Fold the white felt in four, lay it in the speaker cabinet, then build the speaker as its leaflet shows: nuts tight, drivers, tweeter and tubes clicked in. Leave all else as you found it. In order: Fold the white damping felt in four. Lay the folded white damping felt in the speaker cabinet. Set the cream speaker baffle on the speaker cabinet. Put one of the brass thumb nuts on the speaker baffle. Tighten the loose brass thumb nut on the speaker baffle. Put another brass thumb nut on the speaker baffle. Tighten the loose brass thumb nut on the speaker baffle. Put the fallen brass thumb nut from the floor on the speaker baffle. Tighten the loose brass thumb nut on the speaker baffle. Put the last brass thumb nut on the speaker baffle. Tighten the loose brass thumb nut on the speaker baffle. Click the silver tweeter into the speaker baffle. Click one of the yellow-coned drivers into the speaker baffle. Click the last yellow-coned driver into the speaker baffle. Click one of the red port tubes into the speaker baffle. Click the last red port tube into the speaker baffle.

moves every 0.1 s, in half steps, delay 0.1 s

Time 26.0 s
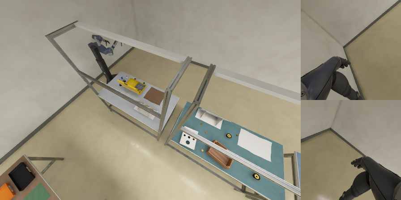C559 R319861878500600500554500584096t515488623i521606624m504606625r487607622l472604602e255860831 L207879917500600500446500416096t515512623i521394624m504394625r487393622l472396602e141878866

B515500487
B518500484
B520500482
B523500479
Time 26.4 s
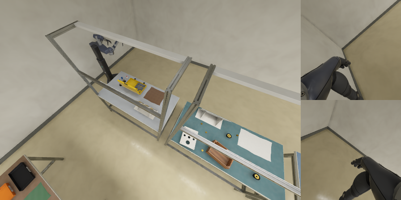C559 R327861880500600500557500582096t515488623i521606624m504606625r487607622l472604602e261860835 L217879923500600500443500418096t515512623i521394624m504394625r487393622l472396602e148878874

B527500476
B530499474
B533499472
B536499469
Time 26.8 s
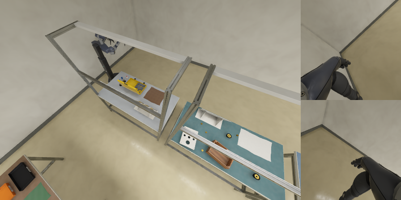C559 R342861882500600500563500578096t515488623i521606624m504606625r487607622l472604602e272860841 L235879932500600500437500423096t515512623i521394624m504394625r487393622l472396602e162878888

B538499466
B541499463
B544499461
B546499460
